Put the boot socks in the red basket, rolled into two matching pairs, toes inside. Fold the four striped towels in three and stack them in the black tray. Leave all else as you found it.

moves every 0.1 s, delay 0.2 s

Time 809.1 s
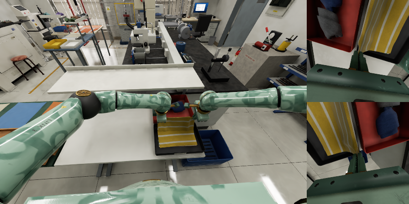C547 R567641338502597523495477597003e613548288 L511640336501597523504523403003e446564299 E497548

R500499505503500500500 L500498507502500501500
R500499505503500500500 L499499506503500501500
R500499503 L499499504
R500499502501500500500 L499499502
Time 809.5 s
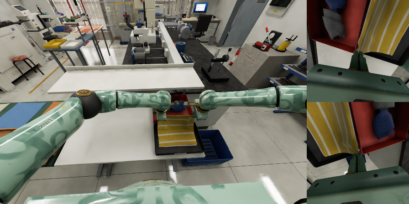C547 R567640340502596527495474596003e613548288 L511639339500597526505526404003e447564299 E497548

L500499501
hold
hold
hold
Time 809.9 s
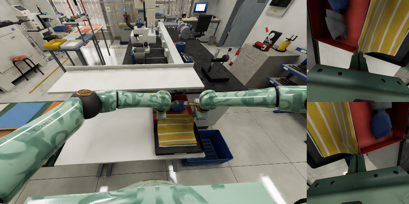C547 R567640341502596528495472596003e613549288 L511639340500596527505527404003e447564299 E497548

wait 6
R500500499 L500500498
R500500497499500500500 L500500496
R500501494498500500500 L500501493498500500500
R500501493497500499500 L500501491497500500500
R500502492497500499500 L500502489497500499500
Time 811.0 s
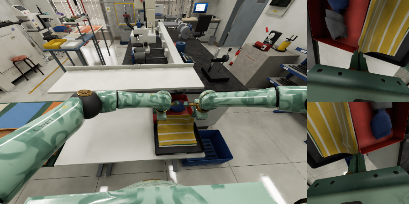C547 R567640341502596527495473596003e613549288 L511639339500596527505527404003e447564299 E497548

R500502491497500499500 L500502489497500499500
R501502490498500499500 L500502489497500500500e498498500
R501501490499500499500 L501502488e500497501
R501502489500500499500 L501502488500500501500
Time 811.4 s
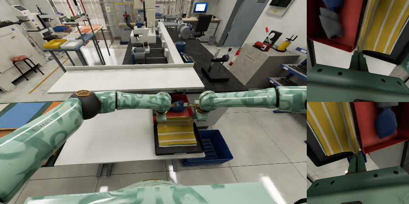C547 R567641337504597523494477597003e613548288 L511640335501597522505522403003e446564299 E497548

R500502489501500499500 L501501489502500501500
R500502489502500499500 L500501489502500501500
R501501489503500499500 L500502489502500501500
R501501489503500500500 L501502489503500501500
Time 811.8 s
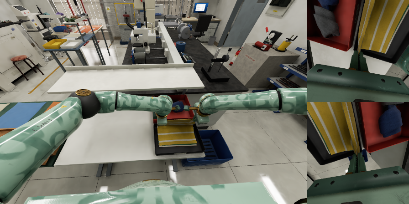C547 R567642333505597523494477597003e614549287 L512641331500597523505523403003e446563299 E497548

R500502489503500500500 L501502489503500500500
R500502490503500500500 L500502490504500500500
R501502491504500500500 L500502490504500500500
R501502491504500500500 L501501491504500500500
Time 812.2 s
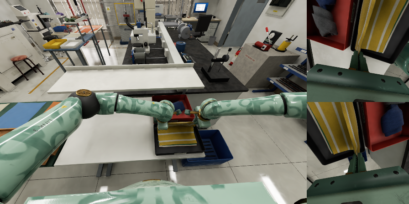C547 R568643329505596528494472596003e617550284 L512642326499596527505527404003e445564299 E497548

R500502491504500500500 L501502491504500500500
R500502491504500501500e504501495 L501502491504500501500
R500503492504500501500 L500502492504500501500
R500503493504500501500 L500503493503500500500
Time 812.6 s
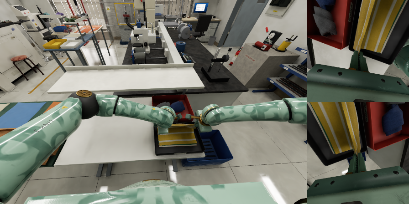C547 R568644325505594533494468594003e619552282 L512643322499595533505533406003e446564299 E497548

R500503492503500501500 L500503493503500500500
R500502493503500501500 L500502493503500500500
R500502494503499501500 L500502494503500500500
R500502496 L500502495
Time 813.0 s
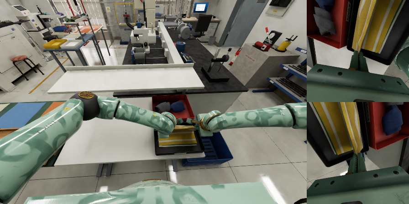C547 R568645322504593538495462593003e621553280 L512644319498593537505537407003e447565299 E497548

R501501497501500500500 L500502496501500500500
hold
R500500499
hold
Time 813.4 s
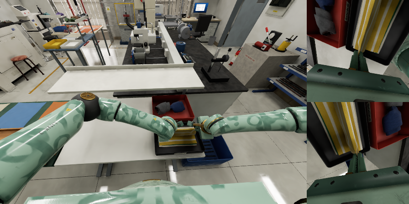C547 R568646320503591541494460591003e622554278 L512645317498592540505540408003e447566298 E497548

hold
hold
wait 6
R500500498501500500500 L500500499501500500500
R500501497502500501500 L500501498502500500500
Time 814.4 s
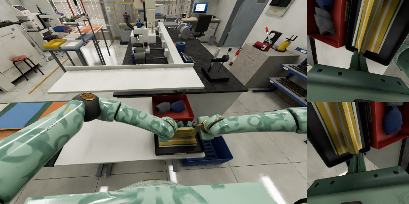C547 R568646320503591541494460591003e622554278 L512645317498592540505540409003e447566298 E497548

R500503495502500501500 L500503495502500500500
R500504494503500501500 L500504493503500500500
R500505493503499501500 L500504492504500500500
R500505492504499502500 L501504492504500499500
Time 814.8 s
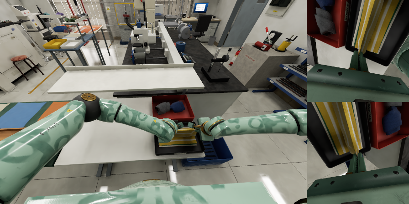C547 R568647319502591542495458590003e622555277 L512646316498591542505542409003e447567298 E497548

R501505492504500502500 L501505492504500499500
R501505492504500502500 L500506492503501500500
R500506493503500501500 L500506493503501500500
R500507494503500501500 L500506494504500500500
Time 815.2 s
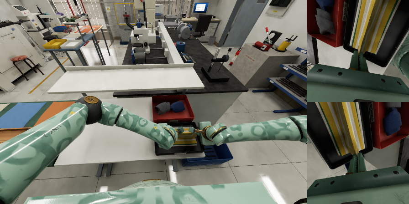C547 R568649316500588547495453588003e624558274 L513648313499588547505547412003e448569297 E497548

R500507495504499501500 L500507494504500500500
R500507494504499502500 L500508494503500499500
R500507494503500502500 L500508494503500499500
R500507495503500501500 L500507495504500500500
